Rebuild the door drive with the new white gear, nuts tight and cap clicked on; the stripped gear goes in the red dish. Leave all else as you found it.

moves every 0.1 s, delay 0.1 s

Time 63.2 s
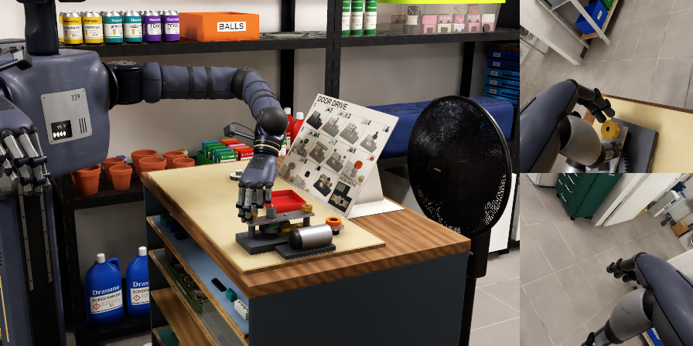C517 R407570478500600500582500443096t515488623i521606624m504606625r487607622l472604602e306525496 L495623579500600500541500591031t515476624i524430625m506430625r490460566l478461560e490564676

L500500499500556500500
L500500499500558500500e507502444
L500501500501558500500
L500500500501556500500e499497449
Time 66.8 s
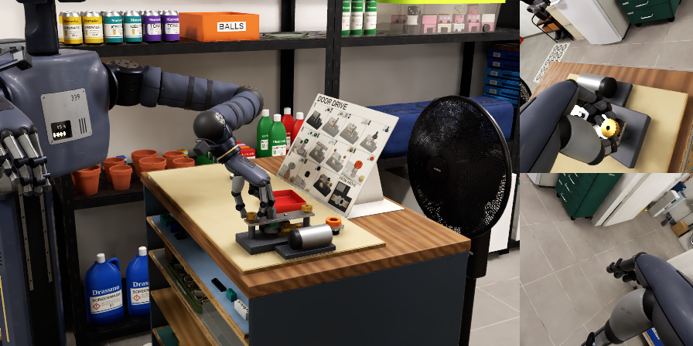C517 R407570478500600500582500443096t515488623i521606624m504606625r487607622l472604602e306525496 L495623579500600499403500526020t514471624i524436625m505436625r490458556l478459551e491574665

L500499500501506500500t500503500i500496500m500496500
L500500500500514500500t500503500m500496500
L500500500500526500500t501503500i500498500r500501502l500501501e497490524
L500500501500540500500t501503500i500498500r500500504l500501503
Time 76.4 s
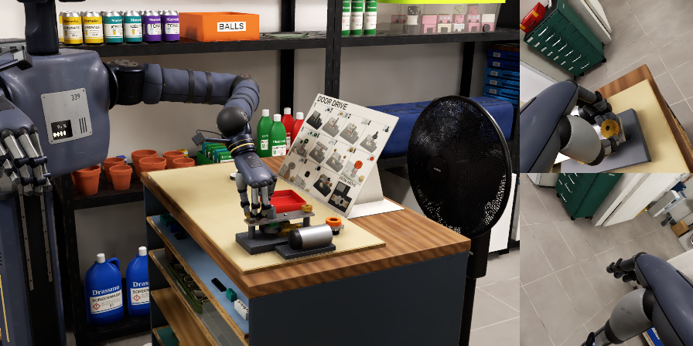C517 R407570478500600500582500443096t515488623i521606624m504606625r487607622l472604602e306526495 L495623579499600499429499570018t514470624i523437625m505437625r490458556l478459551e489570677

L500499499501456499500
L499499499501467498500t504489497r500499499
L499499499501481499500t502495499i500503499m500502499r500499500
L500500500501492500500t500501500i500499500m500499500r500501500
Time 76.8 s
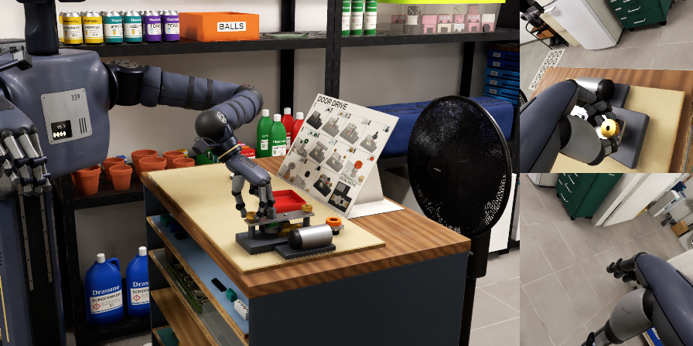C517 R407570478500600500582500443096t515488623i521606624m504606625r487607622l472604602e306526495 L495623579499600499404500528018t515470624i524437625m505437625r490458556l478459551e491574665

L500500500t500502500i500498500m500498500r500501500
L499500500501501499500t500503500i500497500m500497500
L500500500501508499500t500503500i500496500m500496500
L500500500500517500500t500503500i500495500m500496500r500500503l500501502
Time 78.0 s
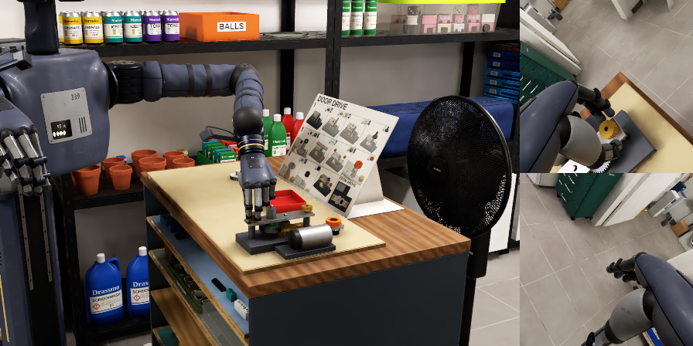C517 R406570478500600500582500443096t515488623i521606624m504606625r487607622l472604602e306526495 L495623579500600501492499600032t515476624i524430625m506430625r490460566l479461558e488561681

L501500500500538501500l500500501
L500500500500541500500
L499500500500543500500
L500500500500549500500
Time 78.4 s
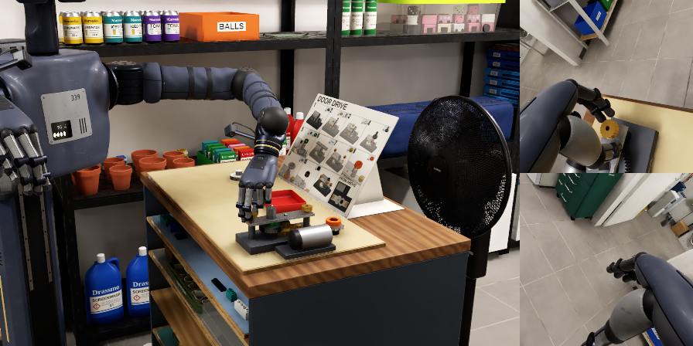C517 R407570478500600500582500443096t515488623i521606624m504606625r487607622l472604602e306526495 L495623579500600501549499587032t515476624i524430625m506430625r490460566l479461559e490565674

L500500499500555500500e509506454
L500500499500558501500
L500500499500558500500
L500501500500556500500e501497448
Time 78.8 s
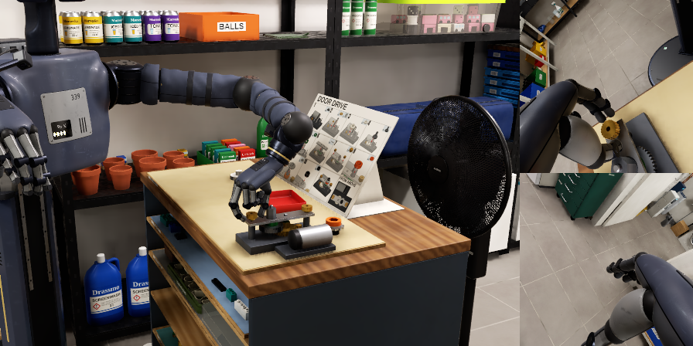C517 R407570478500600500582500443096t515488623i521606624m504606625r487607622l472604602e306526495 L495623579499600499598501522032t515477624i524430625m506430625r490460566l479461559e493567653

L500500500501552499500t500497500i500504500m500503500
L501499500501541499500t500490500i500510500m500510500
L501499501501528499500t500497500i500502500m500501500
L501500501501515499500t500493498i499501499m500501499r500500498l500500498
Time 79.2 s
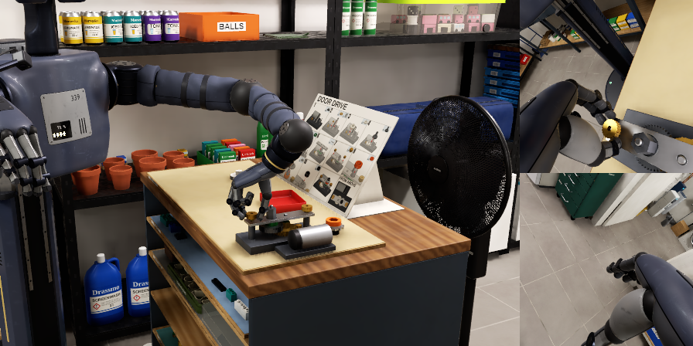C517 R406570478500600500582500443096t515488623i521606624m504606625r487607622l472604602e306526495 L495623579499600499592501462022t515473624i524436626m506436625r490460566l479461559e492566638

Lt501489496i499502498m500501498r500500497l501500497
Lt501489497i499504499r500500497
Lt500488497i500505499m500504499r500500497l501499497
L498499501500498499500r500500497
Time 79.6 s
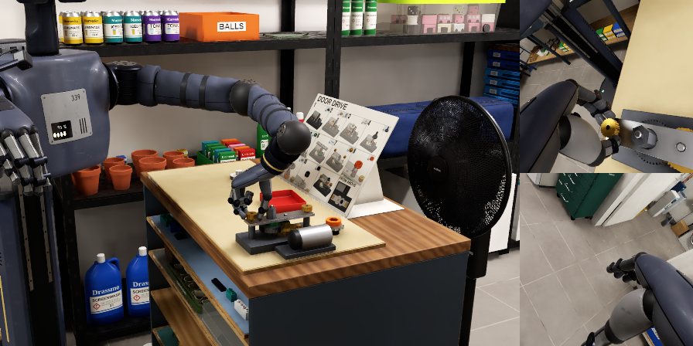C517 R407570478500600500582500443096t515488623i521606624m504606625r487607622l472604602e306526495 L495623579499600500590501457020t516470623i523436625m506436623r490460562l479461556e492566637

L499499501500490499500r500500497l500500498
L499500501500480500500r500500497l500500498e502500515
L499500501500465500500t501487497i499505499m500503500l500500498
L499500501500453499500r500499498l500499498
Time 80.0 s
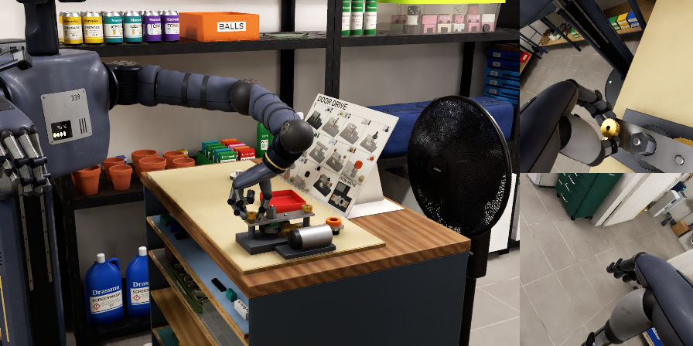C517 R407570478500600500582500443096t515488623i521606624m504606625r487607622l472604602e306526495 L495623579500600500599500485019t514471624i524437625m507437624r490460559l479460553e493566643

L499500501500445500500t503487497r500499498e501502549
L499500500500442500500m499504499l500499499
L499500500500441500500r499499499l500499499e494494556
L499500500499442500500
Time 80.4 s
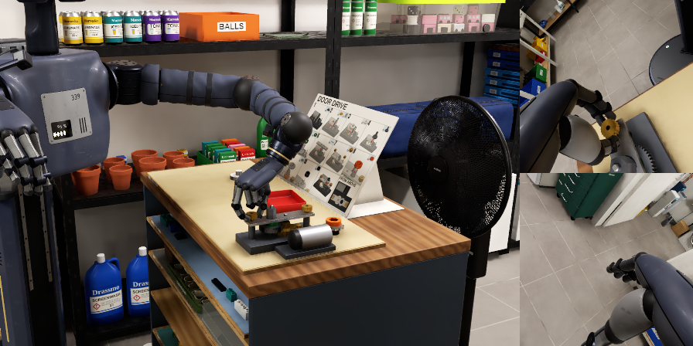C517 R407570478500600500582500443096t515488623i521606624m504606625r487607622l472604602e306526495 L495623579500600501578499563018t514470624i524437625m506437624r490459557l478459551e492566665

L499499500499448500500e491490542
L499499500499454500500t504488497r500498499e492486531
L499500500499458500500
L498500499499461500500
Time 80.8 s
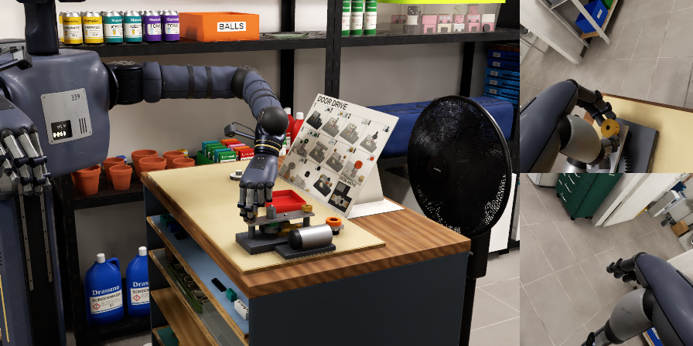C517 R407570478500600500582500443096t515488623i521606624m504606625r487607622l472604602e306526495 L495623579500600501519499598018t515470624i524436625m506437625r490457556l478458551e489561679

L498500499499464500500
Re501500500 L498500500500465500500e498505506
L498500499500462500500e498522503
L499500499499458500500e499532495
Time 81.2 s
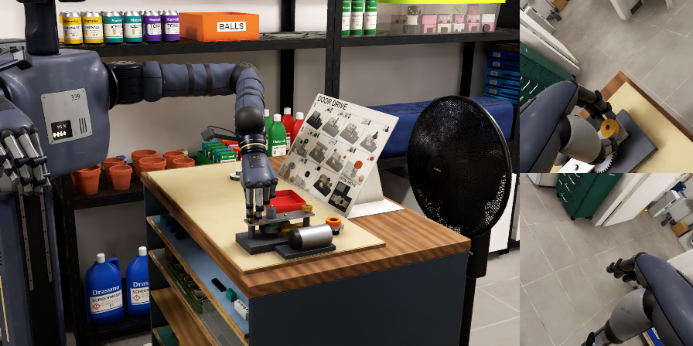C517 R407570478500600500582500443096t515488623i521606624m504606625r487607622l472604602e306525495 L495623579499600501465499594018t515470624i524436625m506437625r490457556l478458551e488563681

L499500499499455499500e502530485
L499500499500452499500
L499499498500451500500
L499499498500460500500
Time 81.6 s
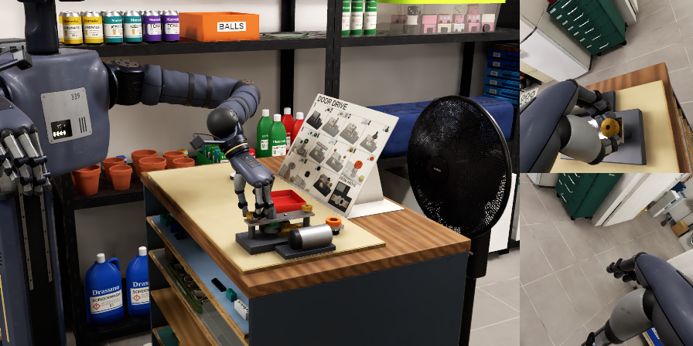C517 R406570478500600500582500443096t515488623i521606624m504606625r487607622l472604602e306525495 L495623579499600500414499550018t515470624i524436625m506437625r490457556l478458551e490573672

L500500499500473499500
L500499499500486499500
hold
hold
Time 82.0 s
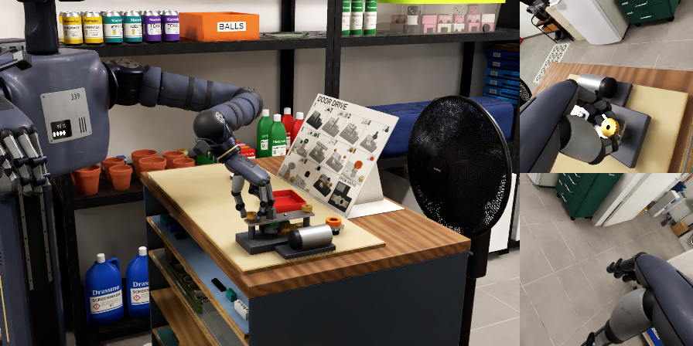C517 R406570478500600500582500443096t515488623i521606624m504606625r487607622l472604602e306525495 L495623579499600500404499527018t516470624i524436625m506437625r490457556l478458551e491575665

Lt502485495i499508497m500506497
L500497499t503480493i498511497m500508496
L500495499t503479492
L500494499t503477492i498512496m500509496
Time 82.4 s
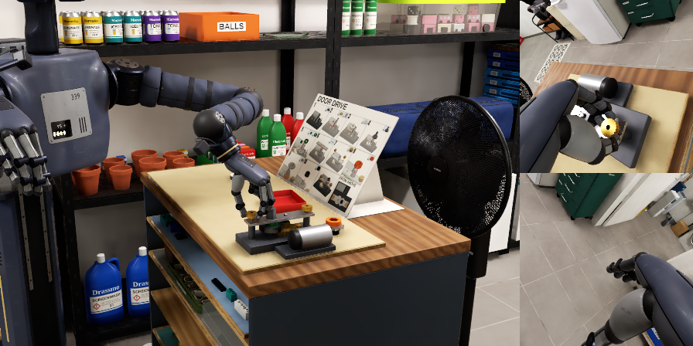C517 R407570478500600500582500443096t515488623i521606624m504606625r487607622l472604602e306525495 L495622579500600500404499527017t516469624i523436625m506437624r490457556l478458551e491575665

L500494500t502481494i499511496m500508497
L500494500t502479493i498513496m500509497e501495499
L500495500t501485495i499510497m501506498e501495498
Le501497500
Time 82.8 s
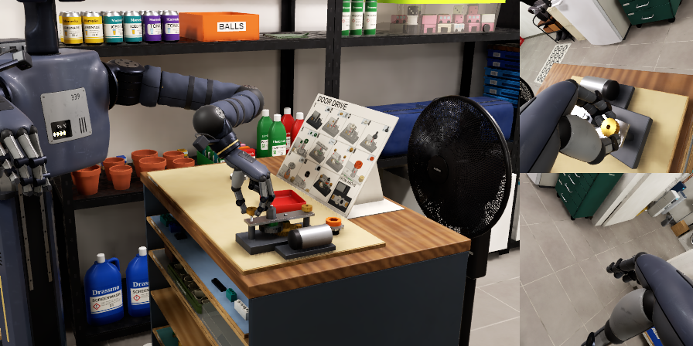C517 R407570478500600500582500443096t515488623i521606624m504606625r487607622l472604602e306526495 L495619579500600500404500527017t517469624i523436625m506437624r490457556l478458551e491573664

hold
hold
L499498501
L499493504
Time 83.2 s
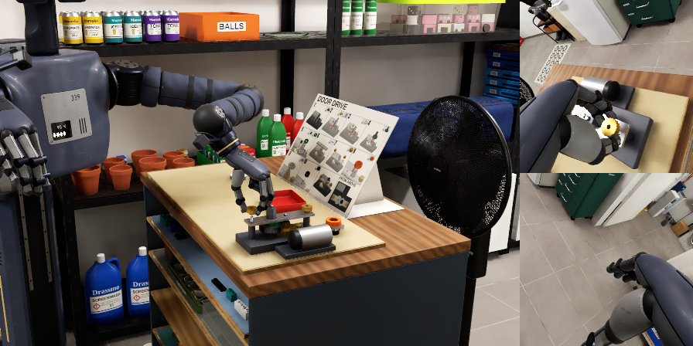C517 R407570478500600500582500443096t515488623i521606624m504606625r487607622l472604602e306526495 L495619579500600500404500527018t516469624i524436625m507437624r490457556l478458551e491573664

L498489510
L495499523
L491515537
L490530544
